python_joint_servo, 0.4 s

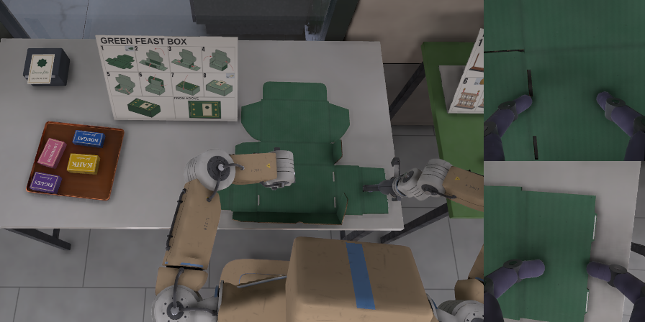R joints 93 39 -124 100 -44 -10 -124, 421 -266 7, 20 14 -97, 5 -99 -13, 44, tips 0 -29 130, 0 31 132. L joints 93 -2 -122 81 -58 -7 -95, 433 76 18, 23 0 -97, 1 -100 0, 76, tips 0 46 146, 0 -46 146. Torso joints 491. Base. Camera 29 160 1297, 34 1 -94, 5 -100 1
right.servo_j([1.618, 0.682, -2.166, 1.744, -0.770, -0.180, -2.173])
right.gripper.move(0.044)
right.move_thumb(0.000, -0.029, 0.130)
right.move_index(0.000, 0.031, 0.132)
left.servo_j([1.619, -0.043, -2.123, 1.417, -1.004, -0.130, -1.650])
left.gripper.move(0.076)
left.move_thumb(0.000, 0.046, 0.146)
left.move_index(0.000, -0.046, 0.146)
torso.move(0.491)
base.move(0.000, 0.000, 0.000)

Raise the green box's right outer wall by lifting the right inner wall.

right.servo_j([1.677, 0.749, -2.134, 1.804, -0.776, -0.118, -2.187])
right.gripper.move(0.029)
right.move_thumb(0.000, -0.028, 0.130)
right.move_index(0.000, 0.023, 0.130)
left.servo_j([1.597, -0.048, -2.140, 1.399, -0.986, -0.132, -1.675])
left.gripper.move(0.061)
left.move_thumb(0.000, 0.045, 0.146)
left.move_index(0.000, -0.041, 0.148)
